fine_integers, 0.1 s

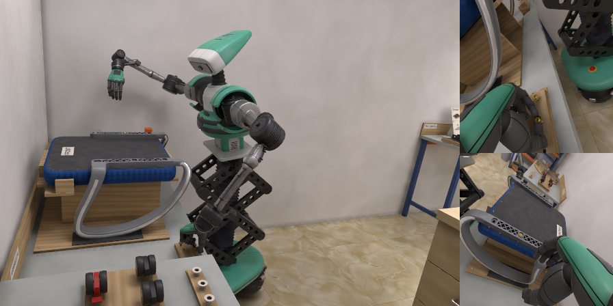R 470 -369 419, -1 0 -100, 16 99 0, 56, tips 15 12 124, 21 82 125, 4 82 125, -13 83 121, -28 84 110. L 266 466 12, 1 -1 -100, -25 97 -1, 6, tips 17 -29 106, 19 -55 108, 6 -43 74, -10 -40 66, -21 -39 59. Base. Camera 612 1533 739, -37 -88 -30, -93 35 10
46970,-36904,41934,-2555,-31220,25,5580,1473,1151,12416,2120,8227,12537,397,8236,12492,-1286,8285,12141,-2780,8449,10964,26586,46646,1164,-4002,31097,-200,559,1741,-2850,10635,1869,-5503,10779,644,-4315,7409,-969,-4049,6556,-2137,-3903,5937,0,0,0

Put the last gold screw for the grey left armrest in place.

46961,-36879,41939,-2556,-31221,30,5611,1474,1161,12418,2124,8232,12535,402,8247,12488,-1283,8303,12143,-2790,8442,10967,26574,46692,1140,-4007,31094,-196,462,1750,-2918,10626,1860,-5509,10757,644,-4315,7209,-969,-4049,6356,-2137,-3903,5737,-11,1,0
